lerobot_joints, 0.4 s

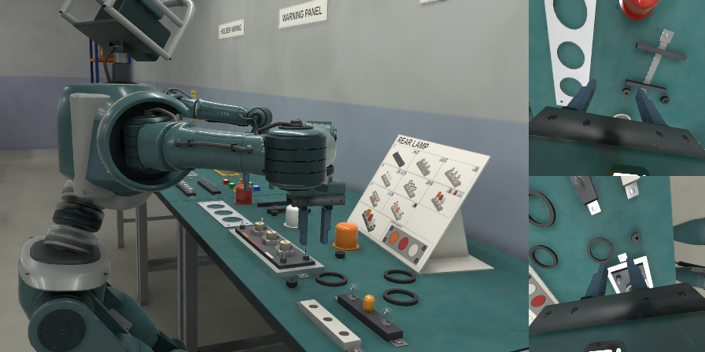R joints 94 63 -93 124 -88 89 -23, 373 -247 93, 0 0 -100, -99 12 0, 34. L joints 98 58 -101 101 -87 85 -47, 464 292 86, 1 0 -100, 100 0 1, 70. Torso joints 301. Base. Camera -113 -1163 419, 37 91 -19, 93 -37 2
{"right_j1.pos": 93.9, "right_j2.pos": 63.5, "right_j3.pos": -93.3, "right_j4.pos": 123.5, "right_j5.pos": -88.3, "right_j6.pos": 89.0, "right_j7.pos": -23.1, "right_grip.pos": 31, "left_j1.pos": 98.1, "left_j2.pos": 58.0, "left_j3.pos": -100.8, "left_j4.pos": 101.3, "left_j5.pos": -86.7, "left_j6.pos": 84.9, "left_j7.pos": -47.0, "left_grip.pos": 64, "t1.pos": 301.0, "forward.pos": 0.0, "left.pos": 0.0, "turn_left.pos": 0.0}

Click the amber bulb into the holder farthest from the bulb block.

{"right_j1.pos": 94.2, "right_j2.pos": 78.7, "right_j3.pos": -94.2, "right_j4.pos": 116.8, "right_j5.pos": -89.4, "right_j6.pos": 89.5, "right_j7.pos": -48.7, "right_grip.pos": 31, "left_j1.pos": 97.8, "left_j2.pos": 58.0, "left_j3.pos": -100.9, "left_j4.pos": 101.4, "left_j5.pos": -86.9, "left_j6.pos": 84.6, "left_j7.pos": -46.9, "left_grip.pos": 64, "t1.pos": 303.3, "forward.pos": -0.1, "left.pos": 0.0, "turn_left.pos": 0.0}
